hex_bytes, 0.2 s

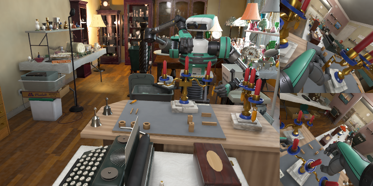R 306 188 1410, 1 100 -6, 20 -6 -98, 40, tips 15 20 124, 24 74 125, 6 74 125, -10 40 66, -21 39 60. L 490 451 1391, -97 22 6, 7 3 100, 8, tips 18 -30 107, 18 -62 108, 6 -44 67, -10 -41 60, -21 -40 54. Base. Camera 609, 0 32 95, 100 0 0

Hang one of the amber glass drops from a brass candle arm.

8008008008008008009668008008008008008008008008008008008008008008007FE8028057FE7F57FDF3C80080080080080080080080080E800800800800800800800800800
